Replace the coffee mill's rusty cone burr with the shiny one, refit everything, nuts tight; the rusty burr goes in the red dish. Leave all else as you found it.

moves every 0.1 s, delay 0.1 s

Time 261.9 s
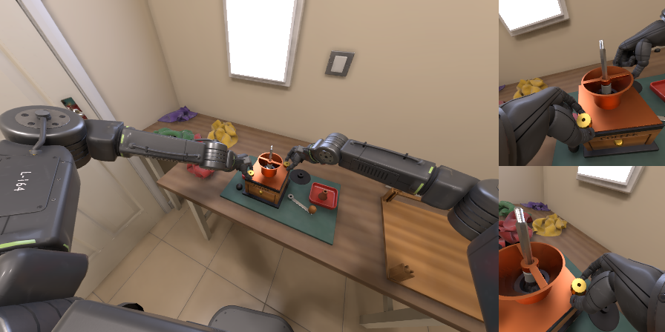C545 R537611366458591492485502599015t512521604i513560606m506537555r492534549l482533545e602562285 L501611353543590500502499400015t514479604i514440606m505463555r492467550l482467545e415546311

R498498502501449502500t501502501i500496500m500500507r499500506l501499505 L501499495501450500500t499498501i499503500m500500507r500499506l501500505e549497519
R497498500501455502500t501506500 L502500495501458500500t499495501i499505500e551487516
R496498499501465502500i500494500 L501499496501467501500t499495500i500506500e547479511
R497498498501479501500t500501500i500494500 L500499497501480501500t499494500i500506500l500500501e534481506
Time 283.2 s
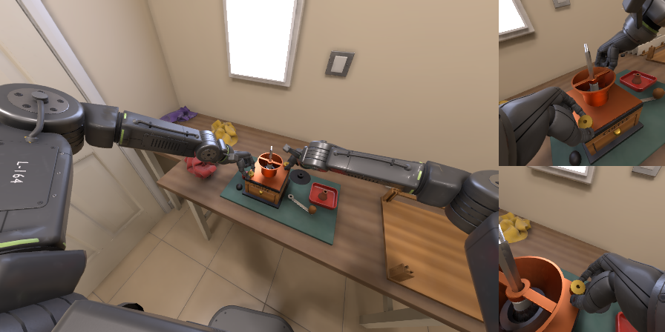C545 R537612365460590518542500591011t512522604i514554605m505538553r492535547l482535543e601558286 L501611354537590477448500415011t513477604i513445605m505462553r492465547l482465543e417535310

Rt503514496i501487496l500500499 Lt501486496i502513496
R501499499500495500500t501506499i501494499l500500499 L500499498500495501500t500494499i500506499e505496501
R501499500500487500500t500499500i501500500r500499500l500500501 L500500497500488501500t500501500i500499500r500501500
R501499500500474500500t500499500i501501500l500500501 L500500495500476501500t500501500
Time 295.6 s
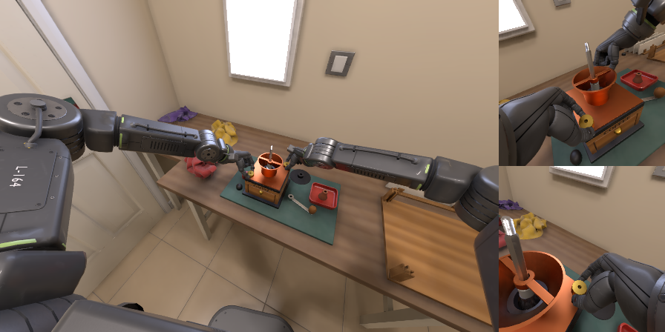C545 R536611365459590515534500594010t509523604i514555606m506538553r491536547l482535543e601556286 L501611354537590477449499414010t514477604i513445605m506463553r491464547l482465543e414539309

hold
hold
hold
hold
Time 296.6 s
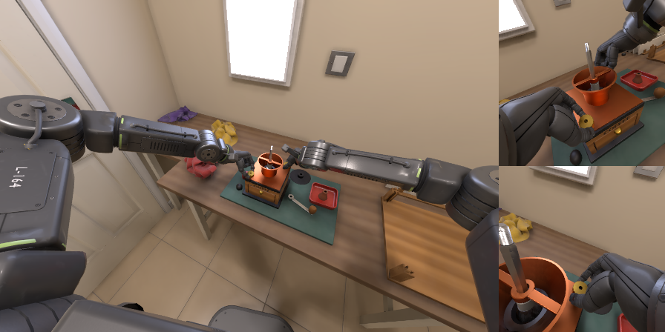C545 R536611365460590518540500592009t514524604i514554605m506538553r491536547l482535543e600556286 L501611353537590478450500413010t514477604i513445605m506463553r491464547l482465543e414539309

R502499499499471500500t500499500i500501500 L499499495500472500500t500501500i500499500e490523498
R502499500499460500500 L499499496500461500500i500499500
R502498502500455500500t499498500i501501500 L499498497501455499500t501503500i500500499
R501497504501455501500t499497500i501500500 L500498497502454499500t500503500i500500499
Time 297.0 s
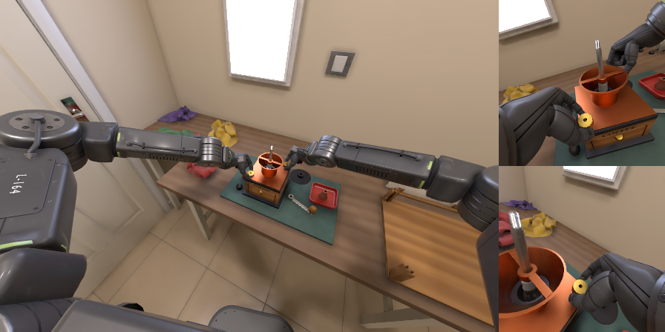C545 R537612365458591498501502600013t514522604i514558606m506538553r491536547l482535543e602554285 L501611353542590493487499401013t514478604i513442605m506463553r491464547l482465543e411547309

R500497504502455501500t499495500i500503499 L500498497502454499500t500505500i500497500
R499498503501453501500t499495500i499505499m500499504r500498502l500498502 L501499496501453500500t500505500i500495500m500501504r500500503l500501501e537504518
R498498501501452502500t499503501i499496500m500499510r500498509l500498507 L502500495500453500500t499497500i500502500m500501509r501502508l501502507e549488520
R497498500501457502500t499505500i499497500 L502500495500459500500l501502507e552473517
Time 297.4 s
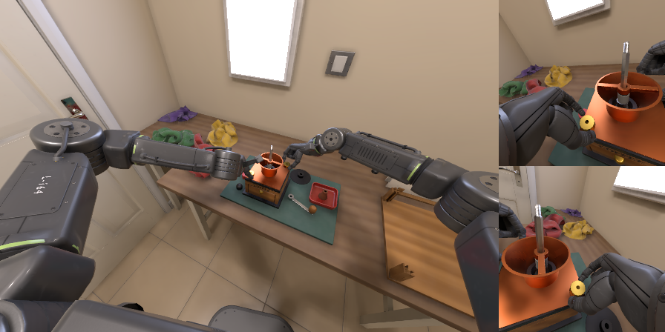C545 R537611366464590477449502586017t513518604i513560605m506536557r491534550l482533545e596563289 L501611353540590517540499409018t513482604i513439605m506464557r491465550l482466545e421549314

R497498499501467502500i499496500 L501499496501468501500e550467512
R498499498501480501500t500501500i500495500 L500499497501481501500t500496500i500504500e536472506
Lt500501500e522479502
Ri500495500 L499499499t501500500i499500500
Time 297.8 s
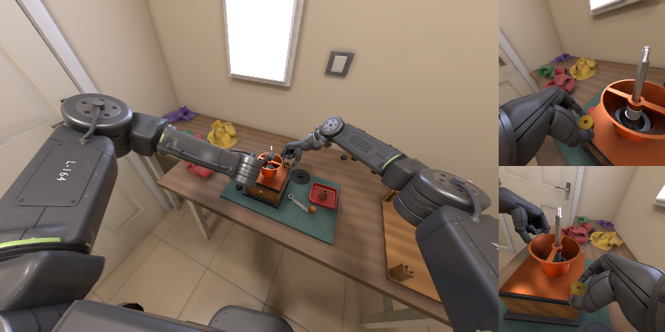C545 R536611366470590468426500567013t513520605i513555606m506536562r491534556l482533550e586566294 L501611353534590529564500424013t512479604i513443605m506464562r492466555l482467550e434540317

Rt500506499i500496499r500500499 L499499499500502501500t501494499i500505499e505490499
Rt500512497i501491497m500500498r500500498l501500498 L499500499500509501500t502488497i502510497m500500498r500500498l500500498e496491497
Rt501517495i502486495m500500497r500500497 L499500500500519501500t502487497i502511497m500500497
L498500501499533500500t501493498i501506498r500500497e464506491
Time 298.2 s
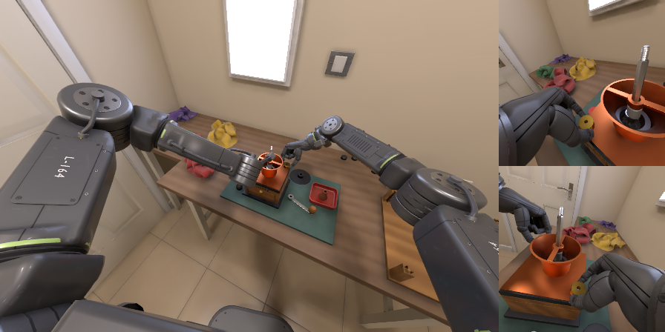C545 R536611366471590468426500567010t513522604i513554605m506537561r491534554l482533548e586565294 L501611353535590526557501418011t513477604i513445605m506464560r492466554l482467548e433536316

Rt501516496i503485495m500500497r500500498l501500498 L498499503499544500500m500500497l501500498
Rm500500497r500500498 L498499503500553500500t499493498i500507498r499500498
Rr500500498l501500498 L499499502500556500500t498491498i501508498m500500497r499500498l501500498e457506483
Rt501516495m500500497r500500498l500500498 L499499501500555500500t497489497i501509498r500500498l500500498e470506487
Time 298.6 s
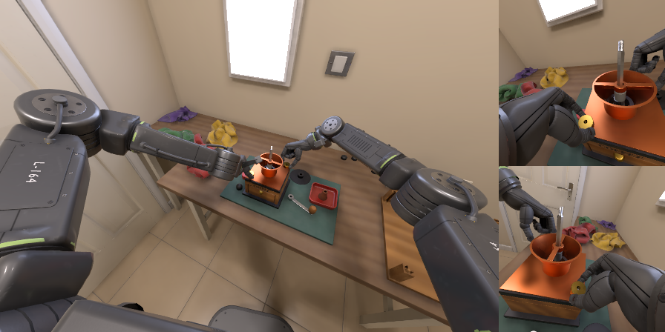C545 R536611366471590468426500567010t513522605i514554605m506537557r492533552l483533546e586565294 L501611353542591501505499400011t515477604i513445604m506464557r492466551l483467546e418538311

R500499499500501500500 L500499501500551499500t497487497i502512497m500500497r500500498e486500493
R500499498500508500500m500500497r500500498l500500498 L500499502501541498500i502513496r500499498l500500498e499494498
R501499498500518500500 L501498502501530498500t495490497m500500498r500499498e505494501
R502499497500533499500 L502498501501517498500m500499498l500499499
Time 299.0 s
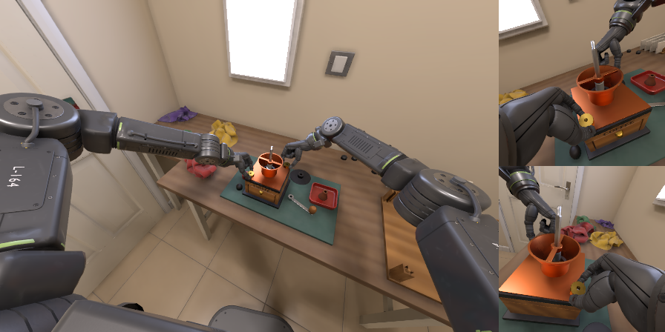C545 R536611366469590470432500573010t512522605i514553605m506537554r492533549l482533544e589565292 L500611353538590480455499411010t516476604i512444605m506464554r492465549l482467544e414537309

R502499497501544499500t502517495i501486495m500501499r500501498l500501499
R502499496501548500500e531466482 Le499506501
R501499495501547502500t507517495m500501499e519462489 L502499498500501500500t499489496r500499499l500499499
R501500494501546502500e510473494 L502499498e498509501
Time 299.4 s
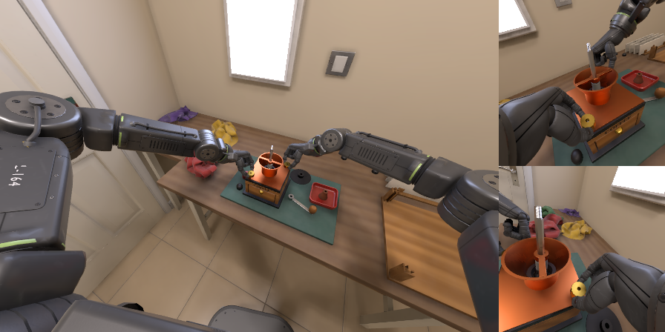C545 R537611366459591490478501597011t507522604i514553605m506538553r492534548l482534543e601556286 L501611354537590478449500414009t512476604i513445604m506463553r492465548l482466543e414538310

R501500494501548501500t511517496r500501499l500501500 Le496510500
R501500496501547501500
R502499498502540501500 Le497509500
R503498499502529501500t505513496r500501500
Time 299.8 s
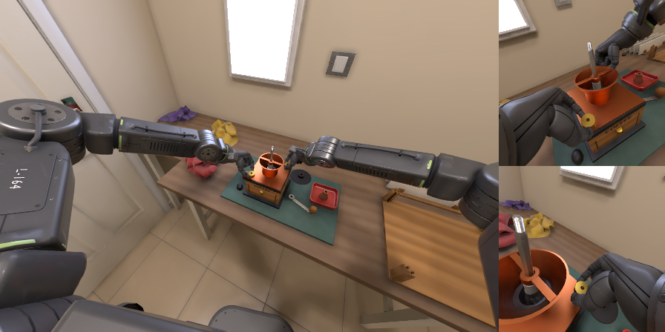C545 R536611365459590512529501596004t516528603i514552605m506538553r492535547l482535543e602554286 L501611354537590477449500414009t512475603i513445604m506463553r492464547l482465543e414541309

R505498498501517500500t499509497
Rt498509497i501487495
Rt499510497
Rt500511497i502489496
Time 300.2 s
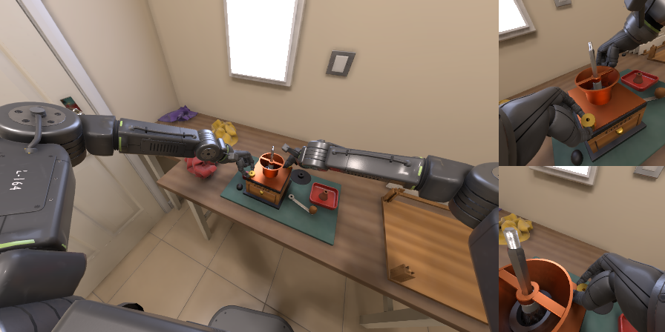C545 R536611365460590519542500591003t516527604i513549604m506538553r492536547l482535543e600554286 L501611354537590478449500414009t512475603i513445604m506463553r492464547l482465543e413542309

hold
Rt500512496i502489496
Rt499511497i501491497 Lt500492498i502511497
R505499497500497500500t500504499i500496499 L502499497500495500500t500497499i501505499e499503500
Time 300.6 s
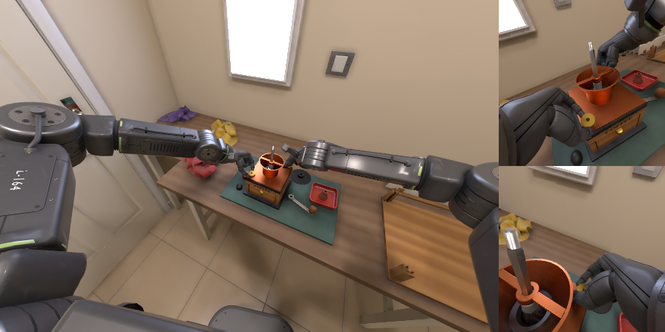C545 R536611365460590519542500591003t516527604i514549604m506538553r492536547l482535543e600554287 L501611354537590478449500414009t512475603i513445605m506463553r492464547l482465543e413542309

R507499495500491500500t500499500i500501500 L503499496500487500500t500501500i500499500e498507500
R508500496499477499500t500499500i500501500 L503500495500474501500t500501500e496514500
R507500497499463499500t499498500i500501499 L502500495500462501500t500502500i500499500e499520502
R506499500499455500500t499498500i500500499 L501499496501455500500t500503500i500499500
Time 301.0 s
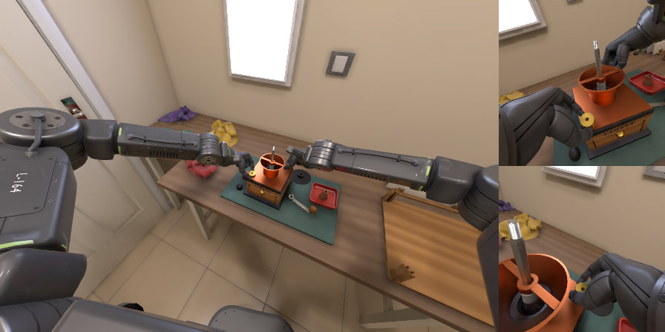C545 R537612364458590508520501598007t517525604i514553605m506538553r492536547l482535543e603553285 L502611353540590486471498404011t511476603i512442605m506463553r492464547l482465543e412546309

R505498503500455500500t499495500i500502499 L501498497502454499500t500504500i500498500
R503497505501456501500t497491500i499507500m500499504r500499504l500499503e494529503 L501497497502455499500
R501498505501454501500t496491500i499508500m500498506r500499503 L501498497501454499500t501503501m500501502r500500501l500500501e533506516
R499499503501452502500t496499500i499502501m499499509r500498507l501498506 L502499497501453500500t501500501i500501500m499501510r500502508l500502507e546492519
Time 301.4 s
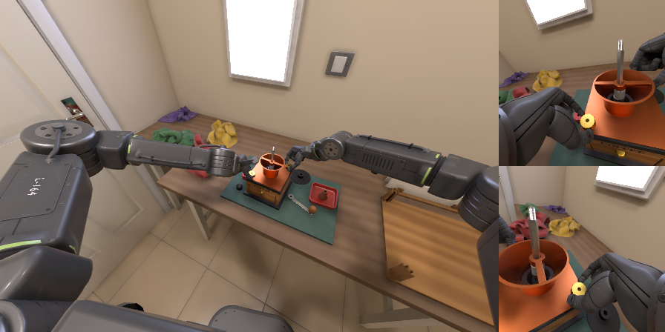C545 R538611365461591485468502595019t515517604i513560605m506537556r492535550l482534545e601558286 L501611353542590510525499403016t511480603i512440605m506463553r492464547l482465543e417551313

R498499500501456503500t498501500i500497500 L502500496501458500500t501497501i500504500e553479518
R497498499501465502500i500496500 L501499497501466501500e553466513
R497498498501478501500i500495500 L499498498501478501500t501501500i500504500e540466506
R498499498 Li500504500
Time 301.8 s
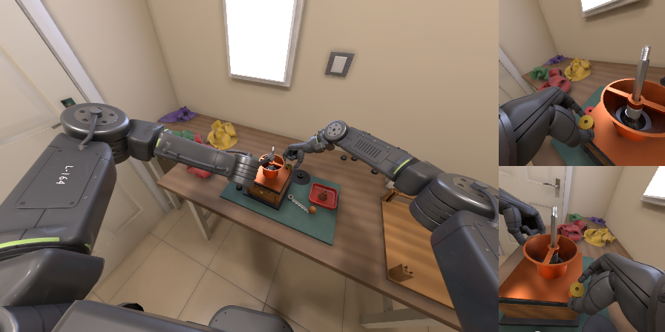C545 R538611365469590470430500572017t513517604i513557605m505536562r492533555l482532550e590565292 L502611353535590527562500422013t512479604i512443605m505464562r492466555l482467550e433542317

Ri500496500 Li500504500e512486500
Ri500495500 L499499499499501501500i500504500e507488499
Ri500495500 L499500499499508501500i500504500e498490498
Ri500495500 L499500499500516500500i501505500
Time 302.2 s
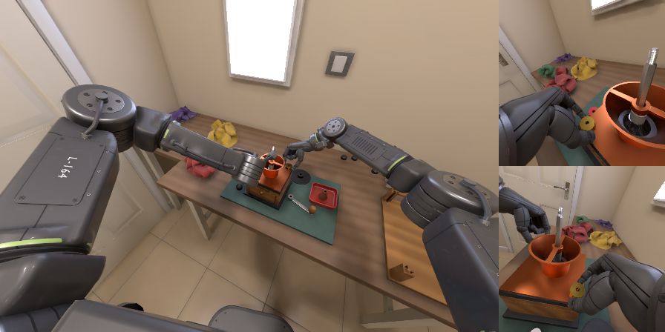C545 R538611365470590469428500570015t513517604i513553606m505536562r492533555l482532550e590565292 L501611353534590527563500422014t513481604i513446606m505464562r492466555l482467550e435537317

Rt500506499i500496498 L499499501500530500500t500495500i501505499e467506493
Rt501512498i502490497m500500498r500501498l500501498 L499500502500542500500t501489498i502510497m500500498r500500498l501500498
Rt501517496i502486494m500500497r500500497l500500498 L499500502500552500500t501484496i503514494m500500497
L499500502500556500500t500485496r500500497e456506483
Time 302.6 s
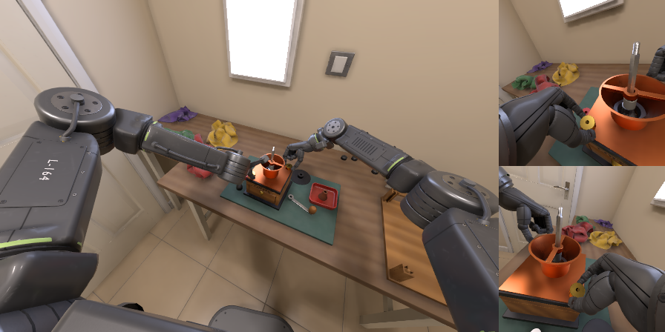C545 R538611365470590469428500570013t513518604i513551605m505537561r492534553l482533548e590565292 L501611353542590510524500403011t514479604i513447605m505463561r492466554l482467548e423539313

Rt501517496i502486495m500500497r500500498l501500498 L501499501500556500500i502514495m500500497l501500498e468505486
Rr500500498 L503499500500553499500t499488497r500500498e486497492
R501499498500507500500t501517496m500500497r500500498l501501498 L505498500500544498500t497489497i502514496m500500497r500500498l500500498e504488499
R502499498500517500500 L507497500501532498500t500495499r500500498l500500498e511488503
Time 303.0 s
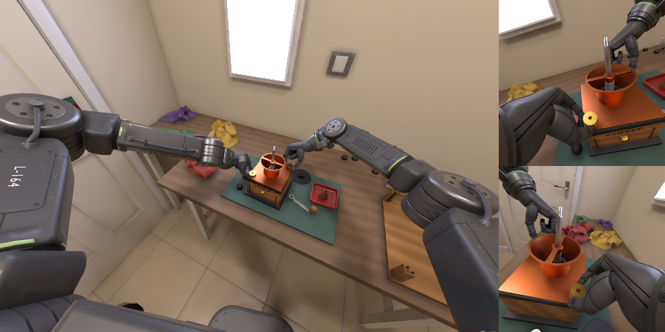C545 R538611364470590469430501571013t512518604i513550605m505537558r492534551l483533546e591565291 L501611353539590483463498407005t513472603i513447605m505463558r492466551l483467546e415537309

R503499497500532500500i502488496m500500497r500500498l500500498 L507497499501519498500m500500497r500500498e510495504
R503499496501544500500 Lt501493498r500500498l500499498e505502503
R502500495501548500500 Lt500491497m500500498
R501500494501546501500t506517496m500500498r499501499l500501499e517467489 Lm500499498r499499498e499507501
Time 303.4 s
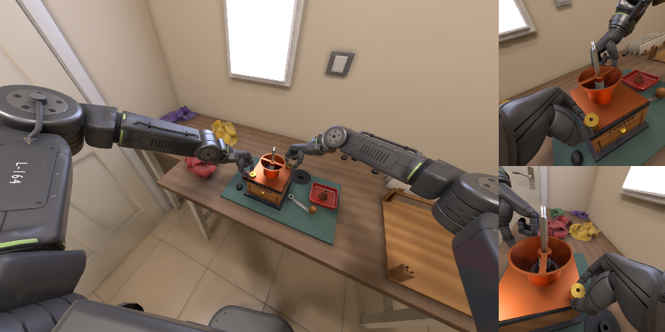C545 R538611365461591485467501594011t507519604i514550605m505537555r492533549l482533544e601558286 L501611354537590478448501414004t512474603i513451604m505463555r492467549l482466544e416536310

R500500493500544502500t509516497e509483493 Lt502493498i502511496l500499499e499506501
R500500493500546502500 Lt503492498i502513495e498509501
R500499495501547501500t513514498m500501499r500501499l500501499 Lr500499499
R502499497502542501500 Lt503492498i502512496m500500499l500499500e498509501
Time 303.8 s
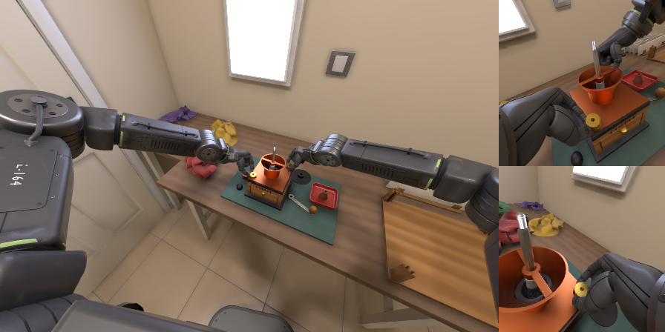C545 R538611363458590507519502598008t512524604i514551605m505537553r491534548l482534544e604554284 L501611354537590478448501415001t511472603i514453604m505462553r491466547l482465543e415538309

R503498498502532500500t505510497r500501499 Lt503492498r500499500
R504498498502519500500t499505498i502486494r500501499 Lt503492498i502511496r500499500e498509501
Rt497507498i502485495 Lt502491498i502510496
Ri502487495
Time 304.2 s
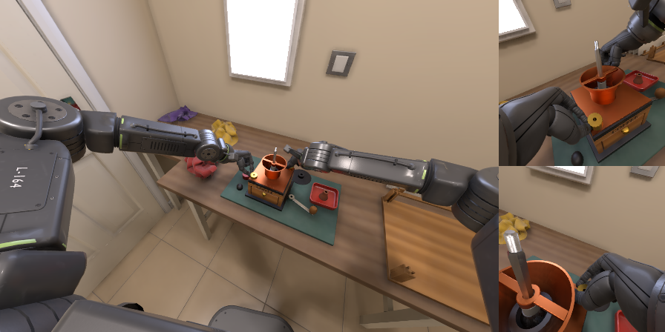C545 R538611364461590520545499589001t517528603i514546604m505538553r492536547l482535543e602556285 L502611354538590478448501415000t512468602i514457603m505462552r492464547l482465543e414540309

Rt498508498
Rt499510497
R503499498499501500500t499510497
Ri502490496 Lt501508503i499494502m500500502r500500501l500501501
Lt501502502m500501510r500502508l501503507
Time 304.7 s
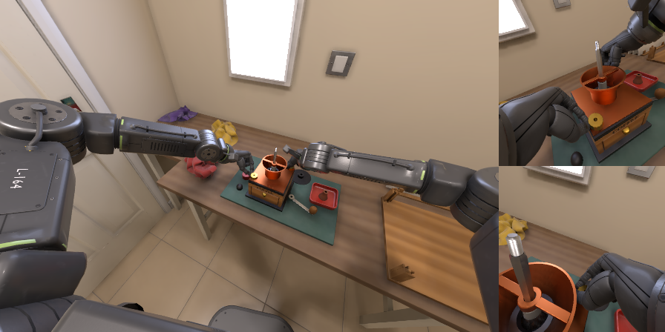C545 R538611364461590521545499589000t516530603i515543603m505538553r492536547l482535543e601556286 L502611354538590478448501415000t512466602i515457603m505462552r492464547l482465543e414540309

R501499498500500500500t498508498i501491497 Lt501500502
Ri500491497 Lt501501500i499498500
Rt498508497 Lt501495498i500506498m500500501r500500501l500500501
Rt498509497i501489496 Lt502490496i502511496m500500498r500500498l500500498
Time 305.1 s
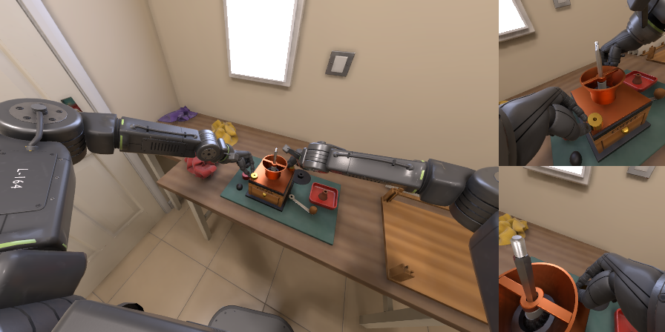C545 R537611364461590521545499589000t515532603i515541604m505538553r492536547l482535543e601556286 L502611354537590478448500414000t512469604i514452605m505464562r492466555l482468550e414540309

R502500499t499509497 Lt502487495i502513495m500500497
R501499499500500500500i502489495 Lm500500497r500500498
Rt499510497i502489495 Lm500500497r500500498l501499498
Ri502489495 Lr500500498
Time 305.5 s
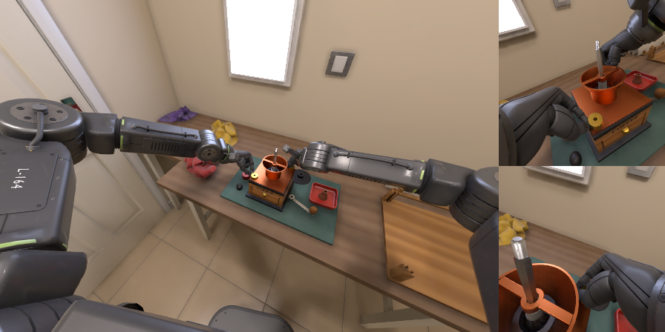C545 R537611364461590521545499589000t514532603i514540604m505538553r492536547l482535543e601556286 L502611354537590477448500414000t511464602i514457604m505463558r492466552l483467547e414540309

Lt503492497m500500497r500500498l501499498
Rt500509496i502491496 Lt503493497i502507497m500500498l500500499
Rt499501498i500501499m500499503r500500501l500500501 Lt502502500i501498500m500500501r500500501l500500501
Rt498488501i498517502m500498506r500499505l500499503 Lt501515502i499485502m500500504l500500503
Rt498482501i498525502m500500507l501498506 Lt501522502i498479502m500500505r500500502l500501503
Rt498482501i498522501r500499507 Lt500521501i498482501m500500505r500500502
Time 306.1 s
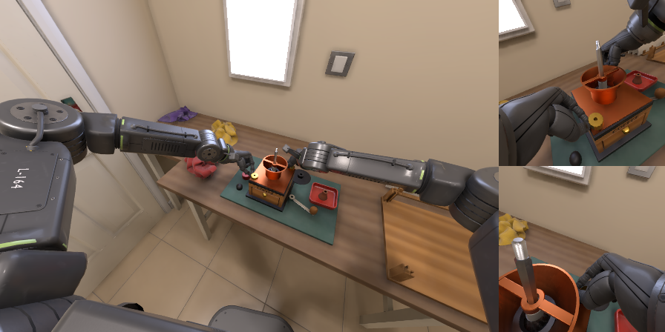C545 R537611364461590520545499589003t514527603i514549605m505536557r492535550l482534545e601556286 L502611354537590477448500414003t512472603i514449605m505464559r492466552l482467548e414540309

Rt499490501m500501503r500499504 Lt500511500m500500502l500500502
Rt500497500m500499503 Lt500503500m500500501r500500502
Ri499501500m500499502r500500501l500500501
Lt500499500i500501500
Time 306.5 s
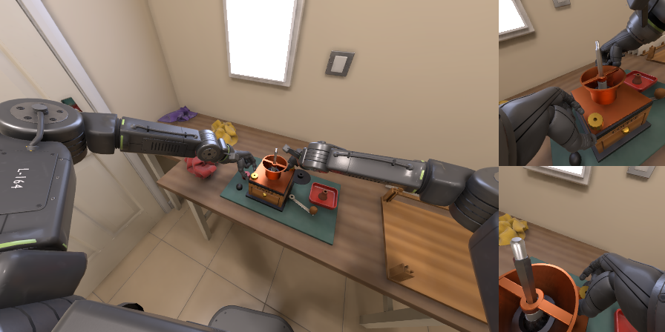C545 R537611364461590520545499589025t512514604i512566605m505536562r492534555l482533549e601556286 L502611354537590477448500414025t513486604i513435605m505464562r492466555l482467550e414540310

R502500499i500499500 Lr500500501
R503500499499501500500 Le498506500
hold
R502500499499498500500i500499500 L500499498500497500500e498507500
R502500499500488500500 L501500496500489501500e498506500
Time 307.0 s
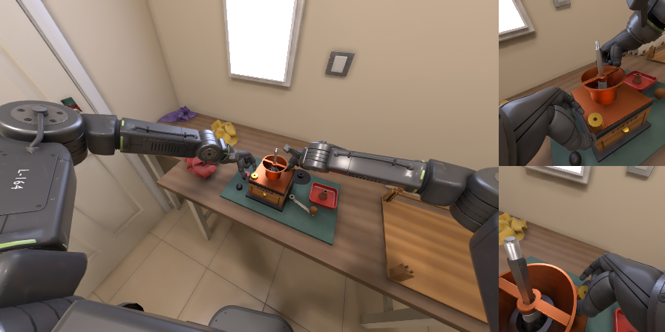C545 R538611364461590520546500589024t512514604i513565605m505536562r492534555l482533550e601556286 L502611354537590478448500414024t513486604i513436605m505464562r492467555l482467550e413542309

R503500498500478500500 L502500493500480501500e498509500
R504499497500469500500 L504499492500471500500
R505499497500464500500 L505498492501466499500
R505498498500465500500 L504498494501466499500
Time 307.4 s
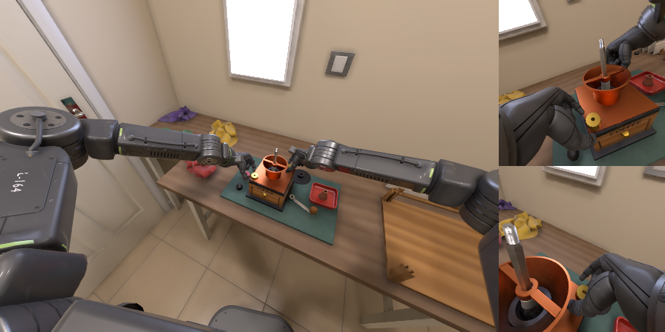C545 R539611363458590508521501598024t512514604i513564605m505536562r492534555l482533550e604554283 L502611352541590486470499404024t513486604i513436605m505464562r492467555l482467550e411546309

R504498500501470500500t500503501i500496500e501495500 L504497495502471499500t500497500i500503500
R503498500501481501500t500504501i500495500e500498501 L503498497501481499500t500496500i500504500
Rt500505500i500494500 Lt500496500i500504500
R500499498501497500500t500505500i500494500 L500500498t500496500i500504500
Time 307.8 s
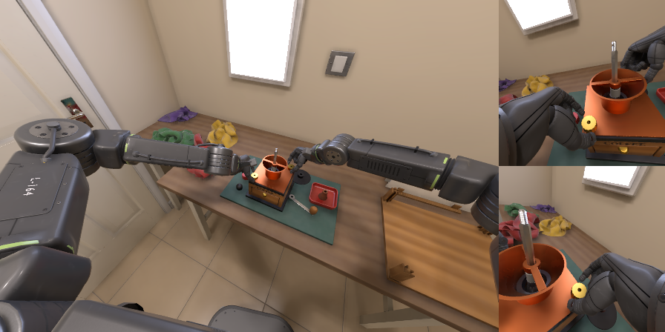C545 R540611363457590495489500599019t513517605i513561606m505536562r492534555l482533550e605553283 L504611351544590501501500400019t513483604i513439605m505464562r492467555l482467550e414550311

Rt500505500i500494500 Li500504500
R499499499t500500499i500494500 Lt500497500i500504500
Rt500499500i500494500 Lt500497500i500504500
Ri500494500 Lt500497500i500504500
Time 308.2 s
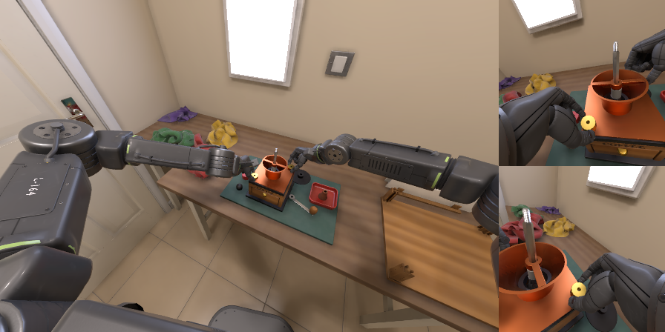C545 R540611363457590495487500599014t513518605i513554606m505536562r492534555l482533550e605553283 L504611351544590501502500400014t513480604i513444605m505464562r492467555l482467550e414550311

Rt500503500i500497499 Lt500501500i500504500
Rt500508499i501493498m500500499r500500499l500500499 Li500505500
Rt500509498i501493497m500500497r500500497l500500498 L500499499t500496499i500503499
Rt500509498i501492497 Lt500490498i501508497m500500498r500499498l500500498
Rm500500497l501500498 Lt501484497i502513495m500500497r500500497
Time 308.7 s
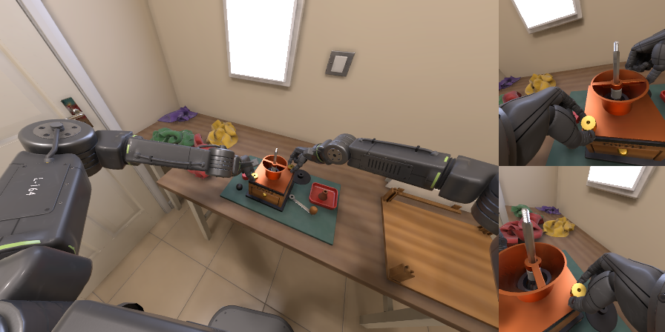C545 R540611363457590495487500599012t513519605i513551605m505537560r492534553l482533548e605553283 L504611351544590501502500400013t513480604i513447605m505464562r492466555l482467550e414550311

Rt500509498i501491498m500500497r500500498l501500498 Li502514495l501500498
Rt501509498r500500498 Lt501485496m500500497r500500498l501500498
Rt501510498m500500497r500500498l500500498 Lr500500498
Ri502490497r500500498 Lm500500497r500500498l500500498
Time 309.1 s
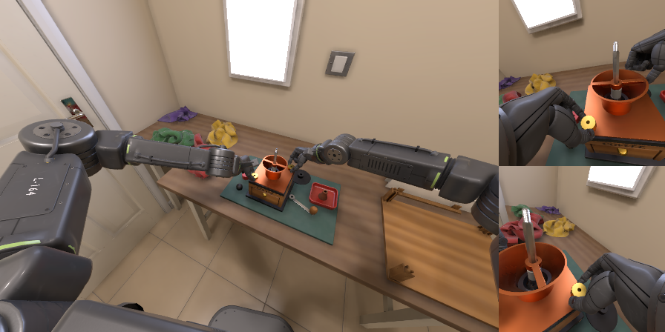C545 R540611363457590495487500599012t513519604i513551606m505537556r492534551l483533546e605553283 L504611351544590501502500400011t513479604i513447605m505463558r492466552l483467547e414550311

Rm500500498r500500498l500500498 Lr500500498l500500498
Rm500500498r500501498
Rt500511498l500501499 Lm500500498r500500498l500500498
R500499498500502500500m500501498l500501499 L500499499500502500500
R500499498500506500500i501489497r499501499 L500499499500506500500
R500499498500511500500t501512497i501489496l500501499 L500499500500511500500m500499498r499499499l500499499
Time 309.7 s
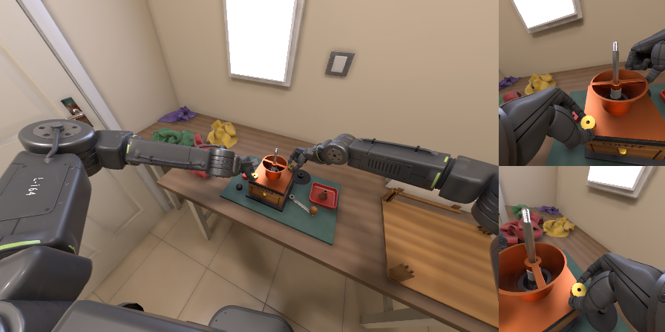C545 R540611363457590495489500599012t513519605i514551606m505537553r492535548l482534544e605552283 L504611351544590500501500400011t513479604i513447605m506463555r492466549l482467544e414550311

R500499497500516500500 L500499500500516500500
R500499497500519500500i502488496r500501499 L500500500500519500500e495491497
R500499497500521500500 L500499500500520500500
R501499497500521500500t504512497i502486495 L500499500500520500500r500499499l500499499
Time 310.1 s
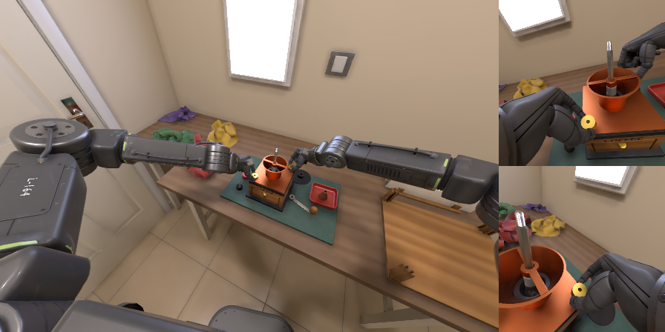C545 R540611363457590503507500600012t511520604i514552606m505538553r491536547l482535543e605552283 L504611351543590492483500402011t515479604i513447605m506462553r491466548l482466543e412548309

R501499498500520500500t505514497i502484494 L501499500500519500500
R501499498501517500500t505515497 L501499499501517500500
R501499498501512501500t506515497 L502499499501511500500
hold
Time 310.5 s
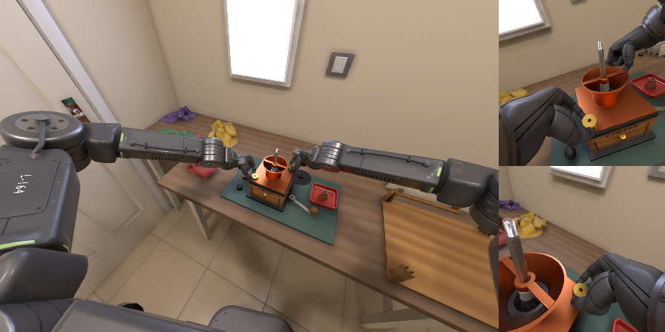C545 R540612363459590513529500596011t509521604i515551606m505538553r491536547l482535543e605554283 L504611351540590484462500408009t513476604i513448605m506462553r491465547l482465543e412544309

R501499498500502500500t508515496 Lt499489497r500499500
hold
hold
Rt509515497 L501499498
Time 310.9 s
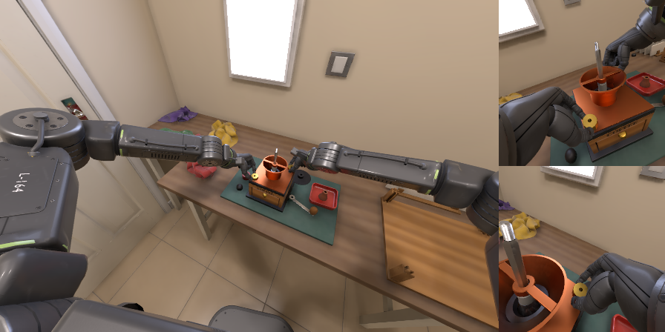C545 R540612363459590514532500595011t510521604i515552606m505538553r491536547l482535543e605554283 L503611352540590483459500409009t513476604i513448605m506462553r492464547l482465543e412544309

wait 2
Rt510515496
hold
Rt505508499i500492498 Lt500494498i501507498
Rt499500500i500499500 L503499497t501500500i500501500
R501499499t499499500i500501500 Lt500501500i500499500
Rt499498500i500501500 Lt500501500i500498500
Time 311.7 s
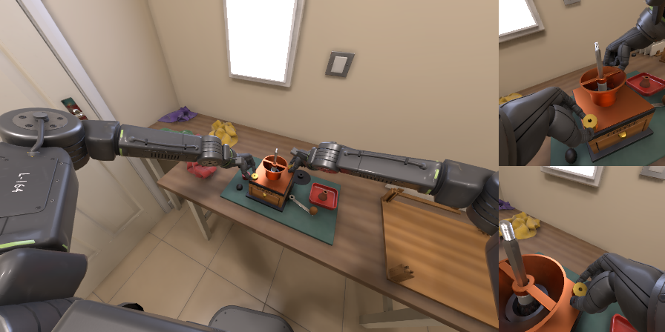C545 R540612363459590514532500595013t510520604i515554606m505538553r491536547l482535543e605554283 L504611352540590483459501409011t513478604i513447605m506462553r492464547l482465543e412544309

Rt500498500i500502500 Lt500502500i500498500
Rt500497500 Lt500503500i500498500
Rt502493500i500510499m500499503r500498502l500500502 Lt500509500i500490500m500501503r500500501l500501503
Ri499510499m500499506r500498503l500499503 Lt500507500i500489500m500501506r500502505
